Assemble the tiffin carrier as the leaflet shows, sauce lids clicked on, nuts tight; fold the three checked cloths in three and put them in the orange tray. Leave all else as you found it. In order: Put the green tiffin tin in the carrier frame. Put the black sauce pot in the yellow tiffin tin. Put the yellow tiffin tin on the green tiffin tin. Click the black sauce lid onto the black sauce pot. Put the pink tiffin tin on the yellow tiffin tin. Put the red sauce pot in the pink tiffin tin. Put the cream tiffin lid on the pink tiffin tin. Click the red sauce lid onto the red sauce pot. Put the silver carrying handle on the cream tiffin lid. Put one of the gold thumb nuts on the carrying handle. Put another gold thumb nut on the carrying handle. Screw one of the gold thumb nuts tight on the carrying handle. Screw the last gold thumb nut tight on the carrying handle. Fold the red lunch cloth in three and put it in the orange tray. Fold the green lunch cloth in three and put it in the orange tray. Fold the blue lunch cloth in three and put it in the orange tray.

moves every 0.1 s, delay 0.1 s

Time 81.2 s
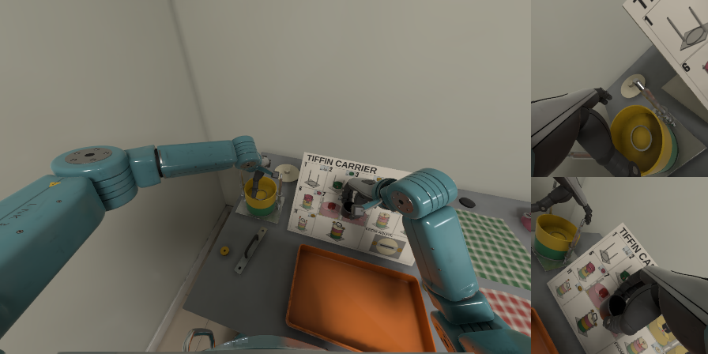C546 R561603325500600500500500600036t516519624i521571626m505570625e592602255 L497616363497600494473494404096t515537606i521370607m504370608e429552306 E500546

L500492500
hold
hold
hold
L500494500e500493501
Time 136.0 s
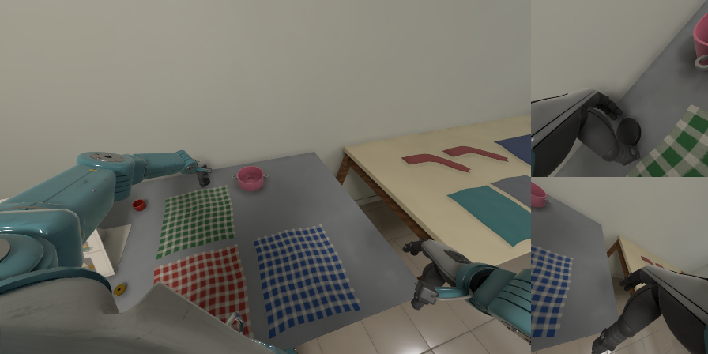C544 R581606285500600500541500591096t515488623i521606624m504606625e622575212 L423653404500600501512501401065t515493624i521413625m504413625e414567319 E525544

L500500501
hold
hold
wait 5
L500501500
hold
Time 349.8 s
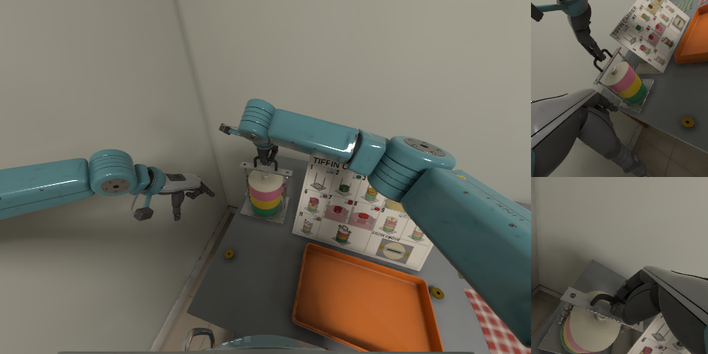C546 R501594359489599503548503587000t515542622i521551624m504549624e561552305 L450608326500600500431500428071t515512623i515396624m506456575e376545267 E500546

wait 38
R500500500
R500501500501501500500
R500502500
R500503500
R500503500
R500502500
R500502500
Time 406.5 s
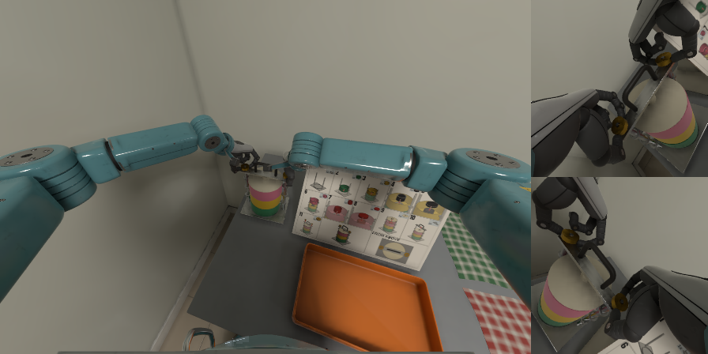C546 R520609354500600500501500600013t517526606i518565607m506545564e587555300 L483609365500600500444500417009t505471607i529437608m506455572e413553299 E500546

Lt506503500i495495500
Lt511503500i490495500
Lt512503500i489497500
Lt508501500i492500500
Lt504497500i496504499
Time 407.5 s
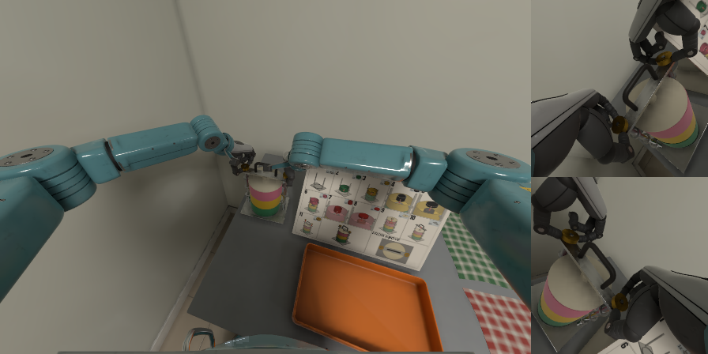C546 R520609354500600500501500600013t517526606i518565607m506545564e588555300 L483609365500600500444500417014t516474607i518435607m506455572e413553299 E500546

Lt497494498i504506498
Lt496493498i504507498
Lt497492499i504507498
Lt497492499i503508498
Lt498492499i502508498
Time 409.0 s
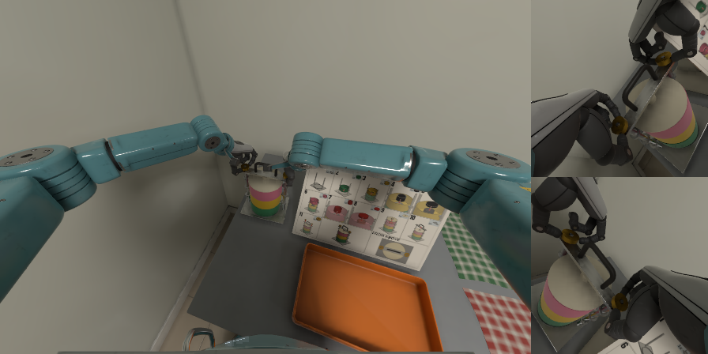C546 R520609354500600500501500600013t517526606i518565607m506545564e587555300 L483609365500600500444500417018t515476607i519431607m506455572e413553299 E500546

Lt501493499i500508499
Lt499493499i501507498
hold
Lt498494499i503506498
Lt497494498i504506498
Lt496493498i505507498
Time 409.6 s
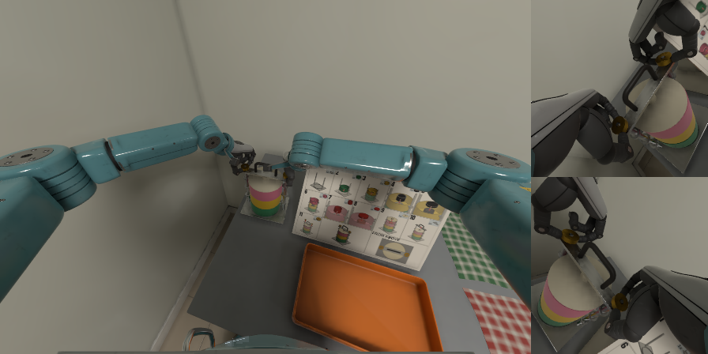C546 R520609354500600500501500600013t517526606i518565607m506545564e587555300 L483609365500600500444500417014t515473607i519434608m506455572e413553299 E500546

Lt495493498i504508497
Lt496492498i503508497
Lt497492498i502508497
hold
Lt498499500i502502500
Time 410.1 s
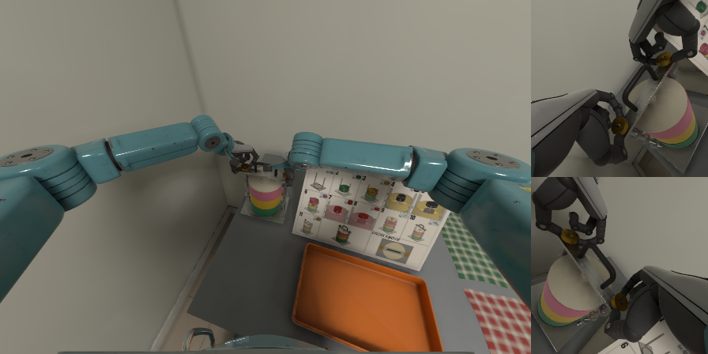C546 R520609354500600500501500600013t517526606i518565607m506545564e587555300 L483609365500600500444500417010t507471607i527437608m506455572e413553299 E500546

Lt497502500i503499500
Lt497503500i502498499
Lt501503500i499497499
Lt507503500i494495500
Lt511503500i489495500
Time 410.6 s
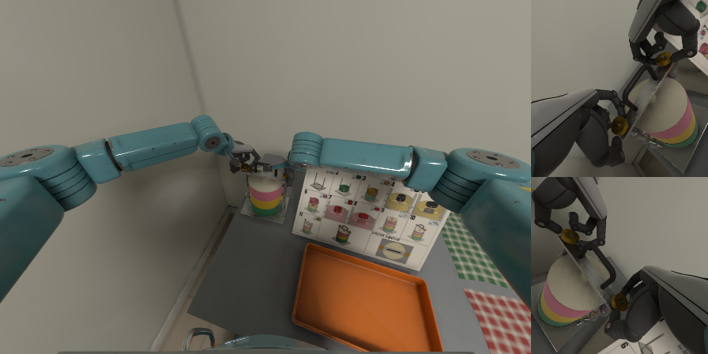C546 R520609354500600500501500600013t517526606i518565607m506545564e587555300 L483609365500600500444500417013t504473607i530435607m506455572e413553299 E500546

Lt511503500i489497500
Lt507500499i493501499
Lt504496499i498505499
Lt501493499i500508499
Lt500493499i501507499
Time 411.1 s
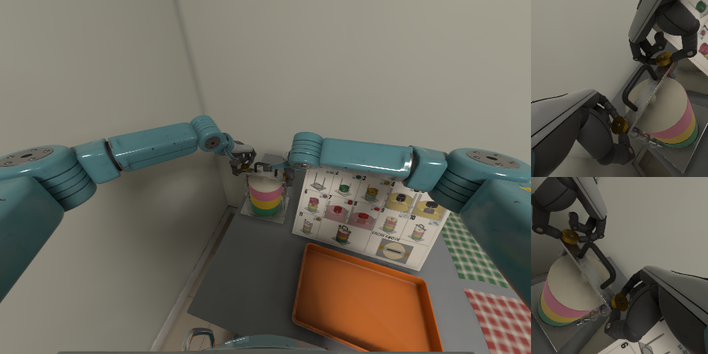C546 R520609354500600500501500600013t517526606i518565607m506545564e587555300 L483609365500600500444500417016t517475606i518433607m506455572e413553299 E500546

Lt499495499i501506499
Lt498495499i502505498
Lt497494498i503506498
Lt496494498i504506498
Lt496493498i504506498
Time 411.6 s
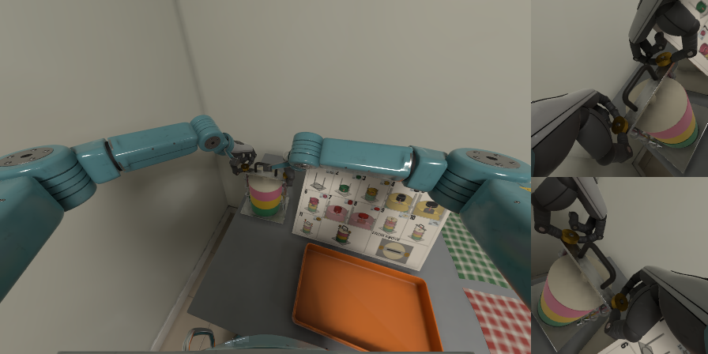C546 R520609354500600500501500600013t517526606i518565607m506545564e587555300 L483609365500600500444500417013t514473607i520435608m506455572e413553299 E500546

Lt496493499i504507498
Lt497493499
Lt497492499i501507498
Lt497498500i502502500
Lt496501500i503499500
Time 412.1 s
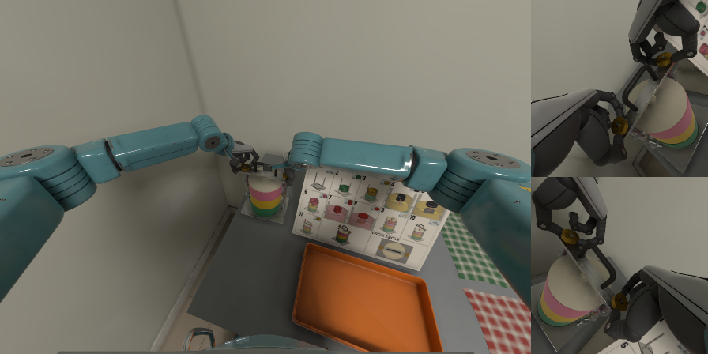C546 R520609354500600500501500600013t517526606i518565607m506545564e587555300 L483609365500600500444500417008t506470607i528438608m506455572e413553299 E500546

Lt496503500i503497500
Lt499503499i501497499
Lt504503500i496496500
Lt510504500i491495500
Lt512503500i489496500
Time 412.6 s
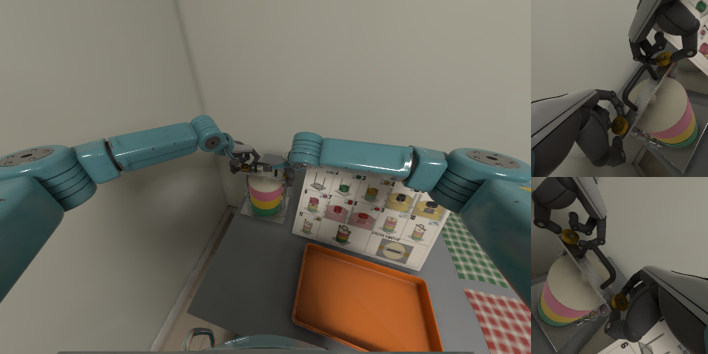C546 R520609354500600500501500600013t517526606i518565607m506545564e587555300 L483609365500600500444500417014t506473607i528434608m506455572e413553299 E500546

Lt509501500i491499500
Lt505498499i495503499
Lt502495499i499507499
Lt501493499i501508499
Lt499494499i501507499
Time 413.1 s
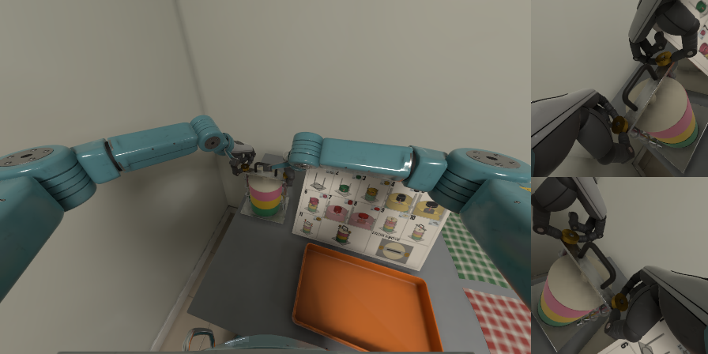C546 R520609354500600500501500600013t517526606i518565607m506545564e588555300 L483609365500600500444500417014t517474607i518435607m506455572e413553299 E500546

Li502505498
Lt498494498i503505498
Lt497494498i504506498
Lt496493498i504506498
Lt496493499i504507498
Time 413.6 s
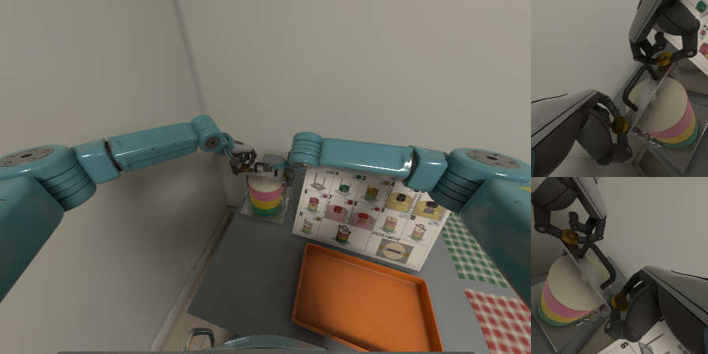C546 R520609354500600500501500600013t517526606i518565607m506545564e588555300 L483609365500600500444500417012t513473607i522436608m506455572e413553299 E500546

Lt496493499i503507498
Lt497492499i502507498
hold
Lt497500500i502500500
Lt496503500i503497500
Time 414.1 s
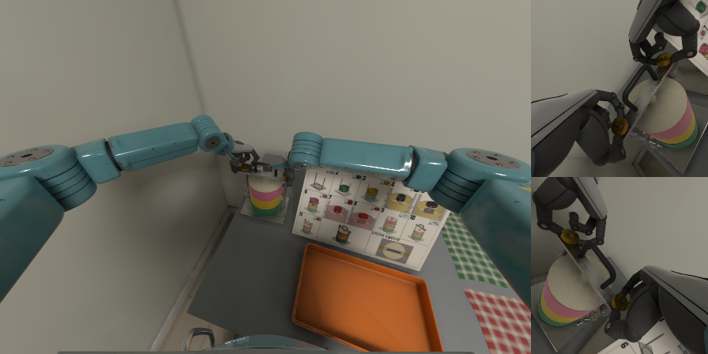C546 R520609354500600500501500600013t517526606i518565607m506545564e587555300 L483609365500600500444500417008t506469607i528438608m506455572e413553299 E500546

Lt498503499
Lt502503499i498496499
Lt508504500i493495500
Lt512504500i489495500
Lt511502500i490498500
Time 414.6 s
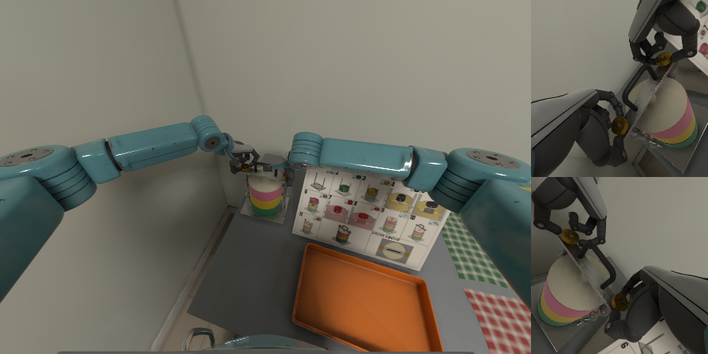C546 R520609354500600500501500600013t517526606i518565607m506545564e587555300 L483609365500600500444500417015t509474607i526432608m506455572e413553299 E500546

Lt507499499i494502499
Lt503496499i498506499
Lt501493499i500508499
Lt499493499i501507499
hold
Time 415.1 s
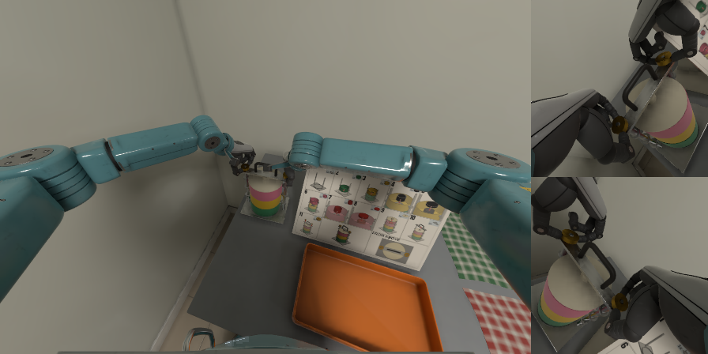C546 R520609354500600500501500600013t517526606i518565607m506545564e588555300 L483609365500600500444500417014t517474607i518435607m506455572e413553299 E500546

Lt497494499i502505498
Lt497494499i503506498
Lt496493498i504506498
Lt496493498i504507498
Lt496492498i504507498
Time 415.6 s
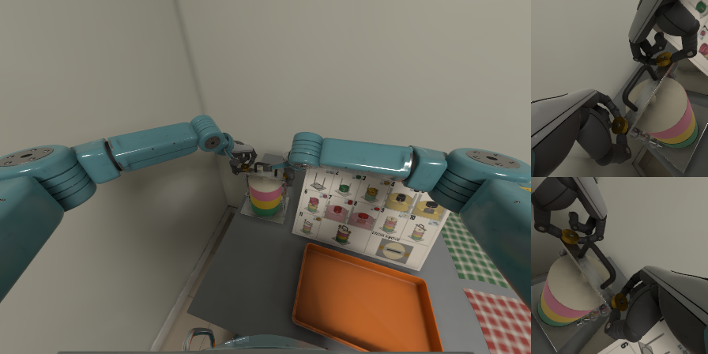C546 R520609354500600500501500600013t517526606i518565607m506545564e587555300 L483609365500600500444500417012t512473607i522436608m506455572e413553299 E500546

Li503507498
Lt498492499i502507498
Lt497498500i502502500
Lt497502500i503499500
Lt497503499i503497499
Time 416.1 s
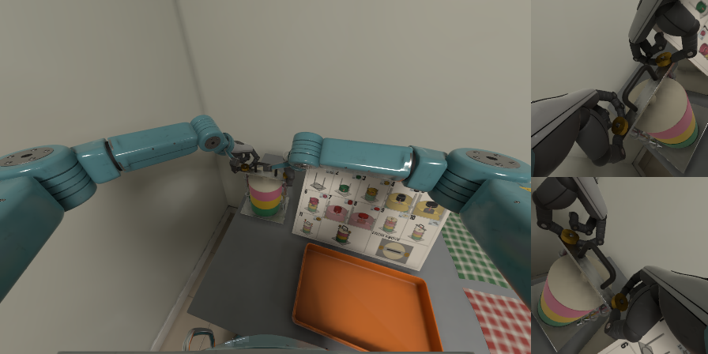C546 R520609354500600500501500600013t517526606i518565607m506545564e587555300 L483609365500600500444500417008t505470607i529438608m506455572e413553299 E500546

Lt500503499i500496499
L500501500t505503500i495495500
Lt511503500i490495500
Lt512503500i489496500
Lt508501500i492500500
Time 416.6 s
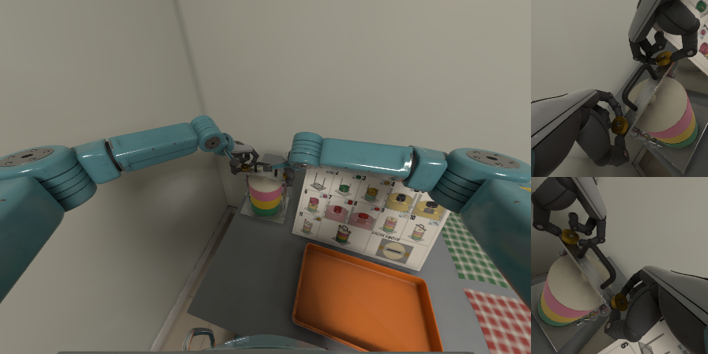C546 R520609354500600500501500600013t517526606i518565607m506545564e587555300 L483609365500600500444500417016t511475607i523432608m506455572e413553299 E500546

Lt504498500i496504499
Lt501494499i499508498
Lt501493499i500508499
Lt499493499i501506499
Li502506499
Lt497494498i503506498
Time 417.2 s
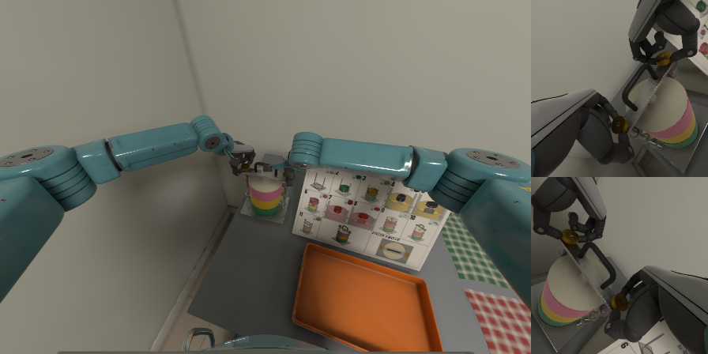C546 R520609354500600500501500600013t517526606i518565607m506545564e588555300 L483609365500600500444500417014t516474607i517435608m506455572e413553299 E500546

Lt497493498i504506498
Lt496493498i504506498
Lt496492498i504507497
Lt497492498i504507497
Lt498492499i502507498
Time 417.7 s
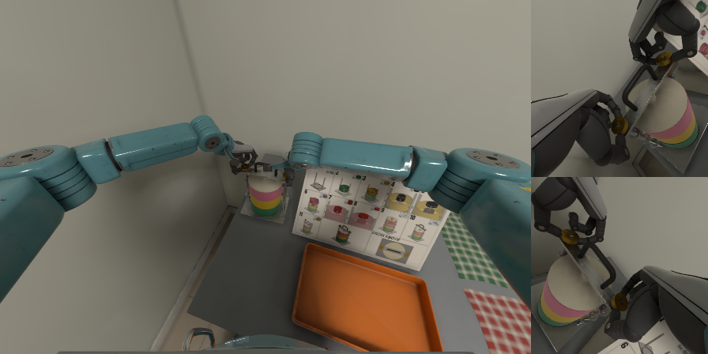C546 R520609354500600500501500600013t517526606i518565607m506545564e587555300 L483609365500600500444500417011t509472607i525436608m506455572e413553299 E500546

Li501507498
Lt498500500i503500500
Lt497503500i504497500
Lt498503500i501496500
Lt503503500i497495500
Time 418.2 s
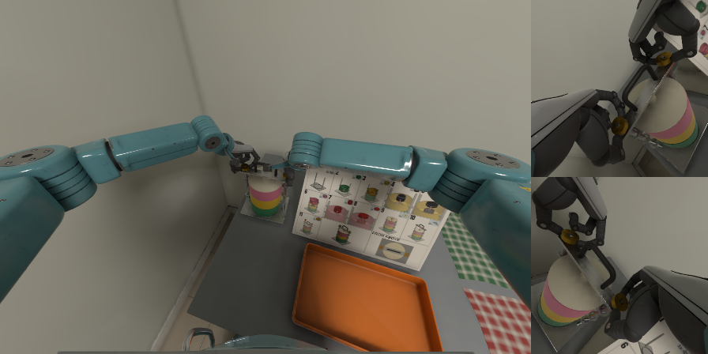C546 R520609354500600500501500600013t517526606i518565607m506545564e587555300 L483609365500600500444500417011t504472607i531437608m506455572e413553299 E500546

Lt509503500i492495500
Lt512503500i489496500
Lt510502499i491499499
Lt506499499i495503499
Lt502496499i498506499
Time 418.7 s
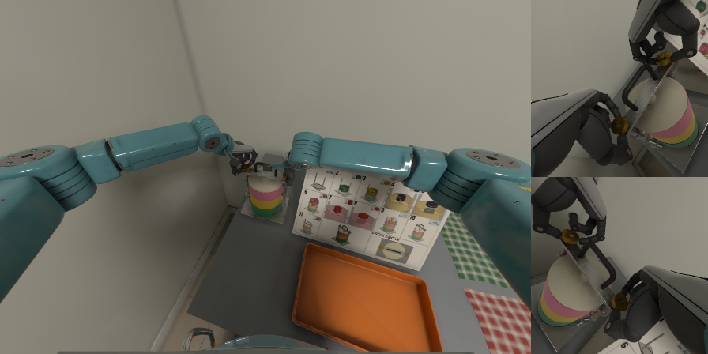C546 R520609354500600500501500600013t517526606i518565607m506545564e587555300 L483609365500600500444500417017t515475607i520431608m506455572e413553299 E500546

Lt501493499i500508499
Lt499493499
Li501506498
Lt498494499i502506498
Lt498494498i504506498
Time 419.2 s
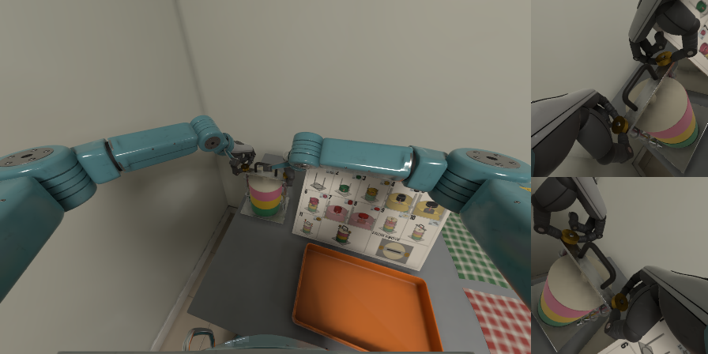C546 R520609354500600500501500600013t517526606i518565607m506545564e588555300 L483609365500600500444500417014t515474607i518435608m506455572e413553299 E500546

Lt497493498i505507498
Lt496493498i504507498
Lt496492499i503508498
Li502508498
Lt499492498
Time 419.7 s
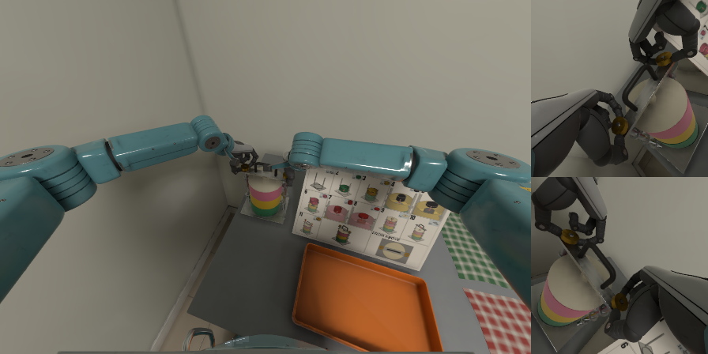C546 R520609354500600500501500600013t517526606i518565607m506545564e588555300 L483609365500600500444500417011t508472607i526437608m506455572e413553299 E500546

Lt498498499i502501499
Lt497502499i503498499
Li503497499
Lt501503500i499496499
Lt507503500i494495500
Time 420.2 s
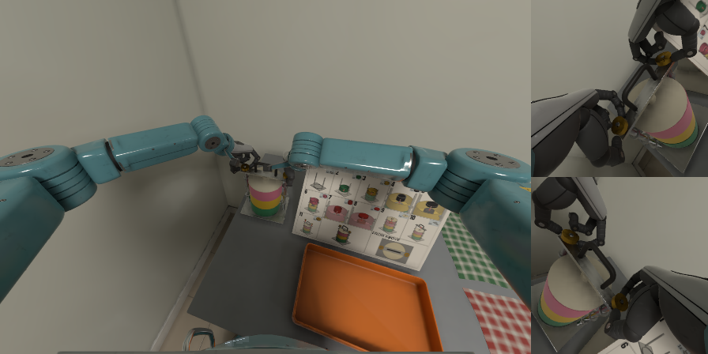C546 R520609354500600500501500600013t517526606i518565607m506545564e587555300 L483609365500600500444500417012t503472606i530436607m506455572e413553299 E500546

Lt511503500i489496500
Lt512502500i490497500
Lt507500500i493501500
Lt503497499i497505499
Lt501494499i500508499
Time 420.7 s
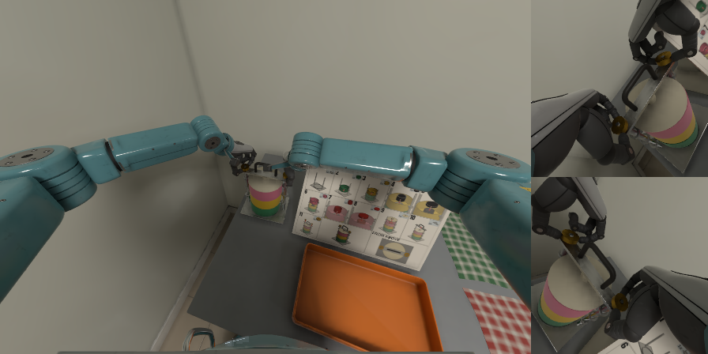C546 R520609354500600500501500600013t517526606i518565607m506545564e587555300 L483609365500600500444500417017t516475606i518432607m506455572e413553299 E500546

Lt500493499i501508498
Lt499494499
Lt498494499i502506498
Lt497494498i503506498
Lt496494498i504506498
Lt496493498i504507498
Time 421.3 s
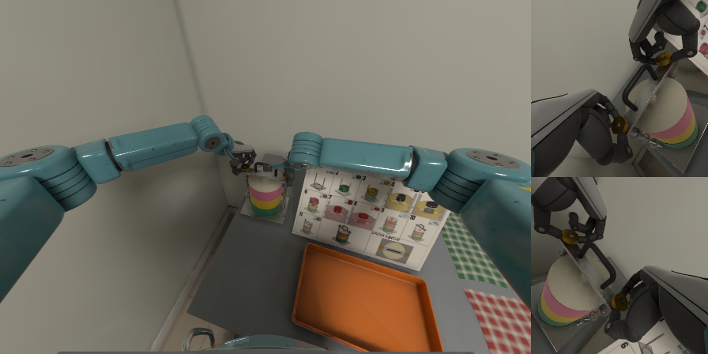C546 R520609354500600500501500600013t517526606i518565607m506545564e587555300 L483609365500600500444500417013t513473607i521435608m506455572e413553299 E500546

Lt496493499i504508498
Lt497492499i503508498
Lt498492499i502508498
Lt498498500i503503499
Lt498501500i503500499
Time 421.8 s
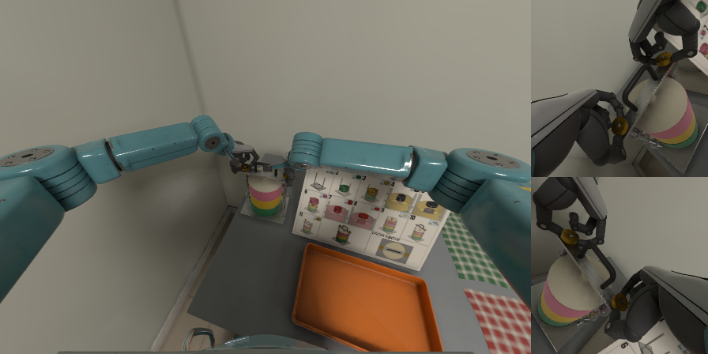C546 R520609354500600500501500600013t517526606i518565607m506545564e587555300 L483609365500600500444500417009t506470607i528437608m506455572e413553299 E500546

Lt497503499i503498499
Lt499503500i500497500
Lt505503500i496496500
Lt510503500i491495500
Lt512503500i489496500
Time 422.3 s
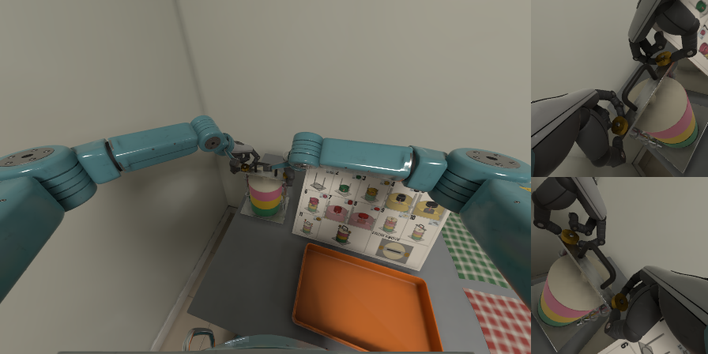C546 R520609354500600500501500600013t517526606i518565607m506545564e587555300 L483609365500600500444500417014t506474607i528434608m506455572e413553299 E500546

Lt509501500i492499500
Lt505498499i496503499
Lt502495499i499507499
Lt501493499i500508499
Lt499494499i500506499
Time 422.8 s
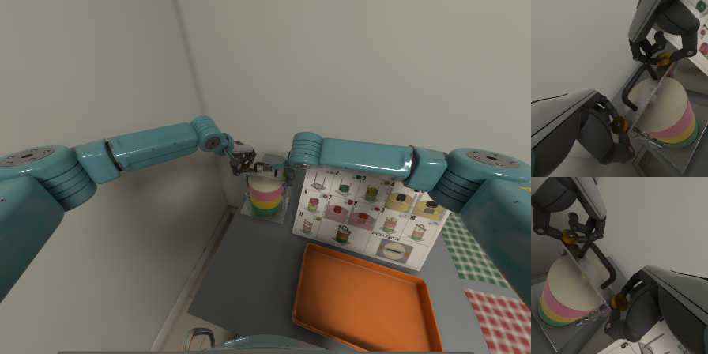C546 R520609354500600500501500600013t517526606i518565607m506545564e588555300 L483609365500600500444500417014t517474606i518434607m506455572e413553299 E500546

Lt498494499i501506498
Lt497494499i502505498
Lt497494498i504506498
Lt496494498i505506498
Lt495493498i504507498
Lt496492499i503507498
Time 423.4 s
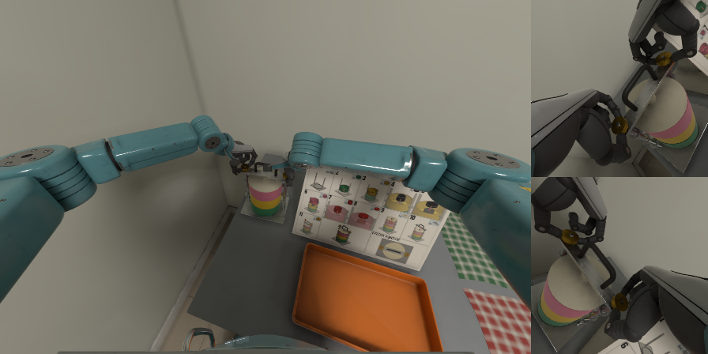C546 R520609354500600500501500600013t517526606i518565607m506545564e587555300 L483609365500600500444500417012t512472607i523436608m506455572e413553299 E500546

Lt497492499i502507498
Li501507498
Lt497499499i503501499
Lt496502499i503498499
Lt497503499i502497499
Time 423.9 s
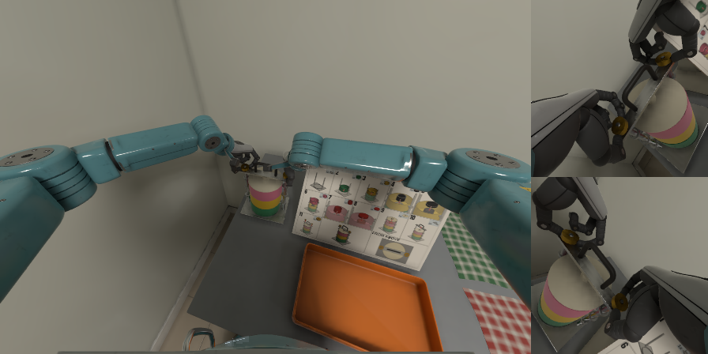C546 R520609354500600500501500600013t517526606i518565607m506545564e587555300 L483609365500600500444500417009t505470607i529438608m506455572e413553299 E500546

Lt502504500i498496500
Lt508504500i493495500
Lt512504500i489495500
Lt511502500i490498500
Lt507499500i494501500
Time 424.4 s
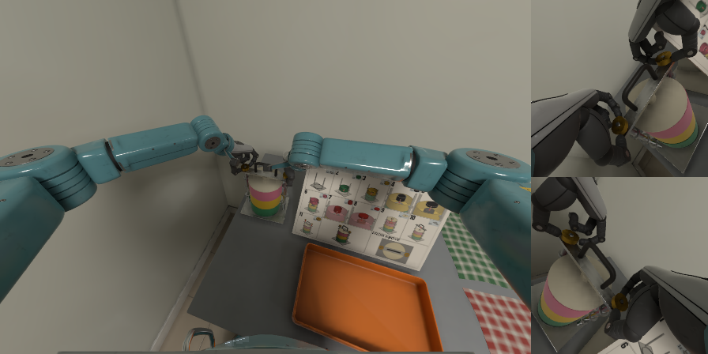C546 R520609354500600500501500600013t517526606i518565607m506545564e587555300 L483609365500600500444500417018t513476606i522431607m506455572e413553299 E500546

Lt503496499i498506499
Lt501493499i500508499
Lt499493499i500507499
Li501505499
Lt498495499
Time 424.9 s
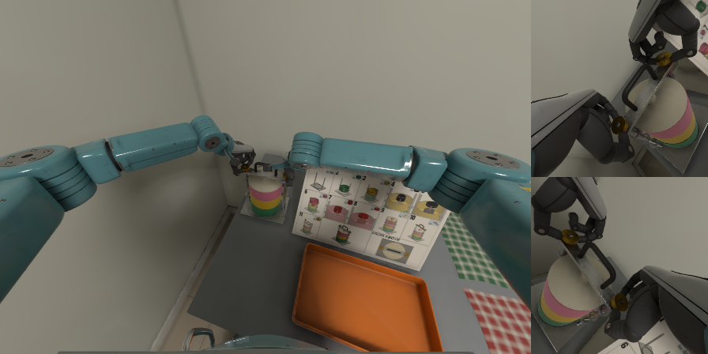C546 R520609354500600500501500600013t517526606i518565607m506545564e587555300 L483609365500600500444500417013t517473607i518435607m506455572e413553299 E500546

Lt498495498i503505498
Lt497494498
Lt497494498i503506498
Lt497494499i503506498
Lt497494499
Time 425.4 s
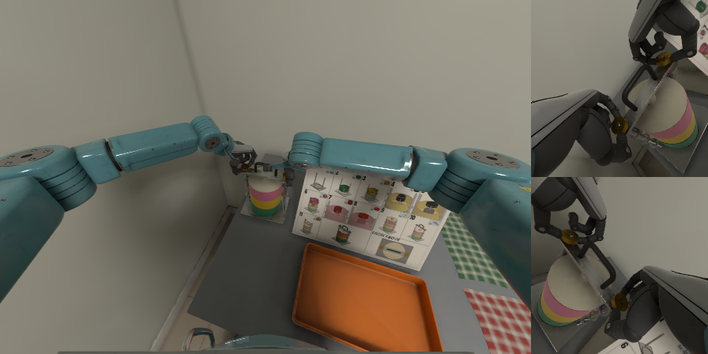C546 R520609354500600500501500600013t517526606i518565607m506545564e587555300 L483609365500600500444500417012t513472607i522436608m506455572e413553299 E500546

hold
Lt498500500i501501500
Lt498501500i502498500
Lt498503500i503496500
Lt500502499i501496499
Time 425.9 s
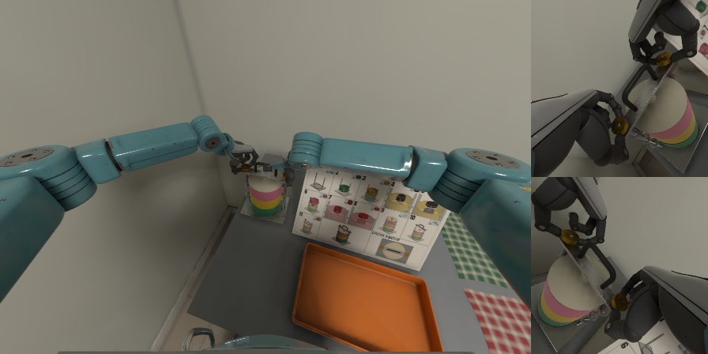C546 R520609354500600500501500600013t517526606i518565607m506545564e587555300 L483609365500600500444500417013t509473607i525435608m506455572e413553299 E500546

Lt504502499i497497499
Lt507502500i493498500
Lt507502500i492498500
Lt505500500i495501500
Lt503497499i498504499
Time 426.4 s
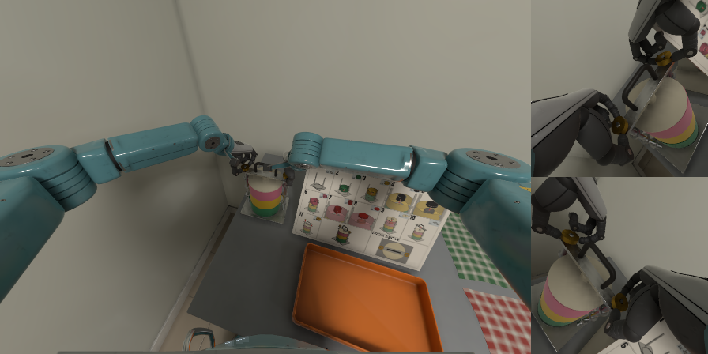C546 R520609354500600500501500600013t517526606i518565607m506545564e587555300 L483609365500600500444500417018t515476607i519431607m506455572e413553299 E500546

Lt501494499i500508499
Lt501493499i500508499
Lt500494499
Lt499494499i501506498
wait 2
Li502506498
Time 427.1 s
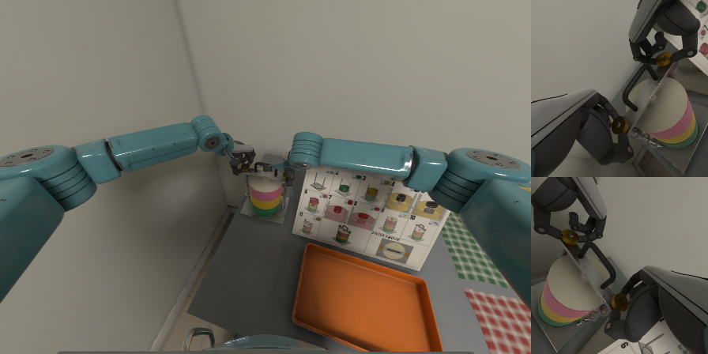C546 R520609354500600500501500600013t517526606i518565607m506545564e588555300 L483609365500600500444500417014t516474607i518435608m506455572e413553299 E500546

Lt499494498
hold
hold
L500501500i501506498
Lt501497499i501503499
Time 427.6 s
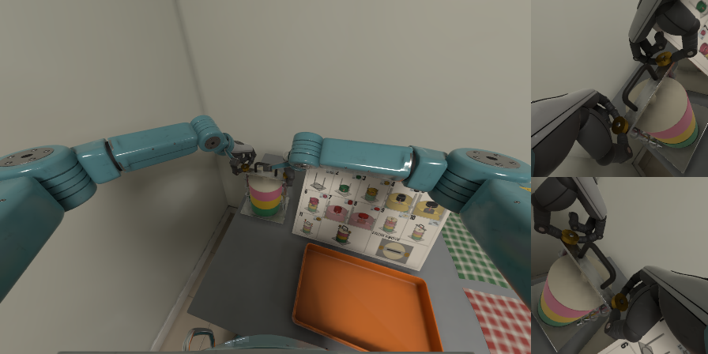C546 R520609354500600500501500600013t517526606i518565607m506545564e588555300 L483609365500600500444500417014t514473607i519435608m506455572e413553299 E500546

Lt500500499i501499499
Lt500502500i501496500
hold
Lt501502500i499498500
Lt502501500i498499500
Lt503501500
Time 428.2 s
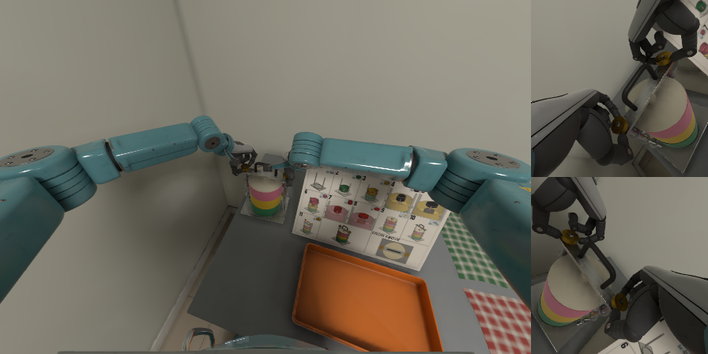C546 R520609354500600500501500600013t517526606i518565607m506545564e587555300 L483610365500600500444500417017t514475607i520431608m506455572e413553299 E500546

Lt499500500i501500500
Lt500501500i499499500m500501502
Lt500501499i498499500m500501503
hold
Lt502495500i500505500
Lt501495500i500505500
